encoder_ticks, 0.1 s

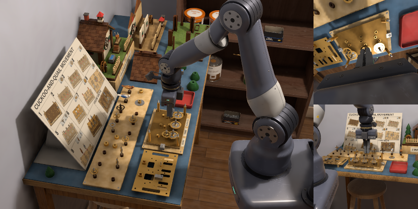R joints 37 32 103 -1 46 -23, 366 -231 93, -1 0 -100, -24 -97 0, 5. Torso joints 532. Camera 461 956 1160, -3 -76 -65, -100 3 0
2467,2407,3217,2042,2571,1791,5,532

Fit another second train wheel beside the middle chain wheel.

2467,2413,3218,2042,2563,1791,0,532
